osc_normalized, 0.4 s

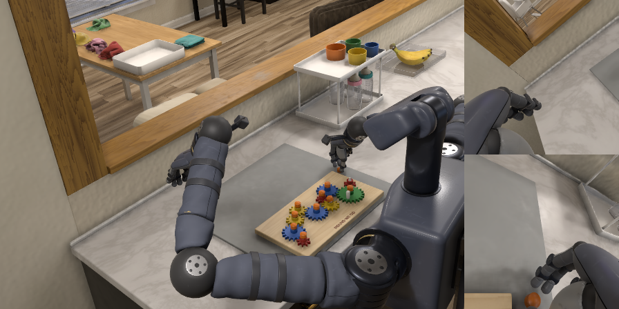R 485 -476 33, 0 0 -100, 80 -60 0, 22, tips 15 29 125, 24 65 126, 6 66 125, -10 41 66, -22 39 60. L 540 159 320, 0 0 -100, -99 13 0, 96, tips 15 12 123, 21 -106 124, 4 -106 125, -13 -107 122, -28 -104 102. Base. Camera -274 998 1109, 55 -66 -52, -80 -59 -10

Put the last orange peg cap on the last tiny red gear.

[-0.001, -0.002, -0.043, 0.000, 0.000, 0.000, 1.00, 0.001, 0.028, 0.000, 0.000, -0.036, 0.001, 0.000, -0.041, 0.000, 0.000, 0.000, 0.000, 0.000, 0.000, 0.000, 0.000, 0.000, 0.000, 0.000, 0.000, 0.000, -1.00, 0.000, 0.000, 0.000, 0.000, 0.000, 0.000, 0.000, 0.000, 0.000, 0.000, 0.000, 0.000, 0.000, 0.000, 0.000, 0.000, 0.000, 0.000]
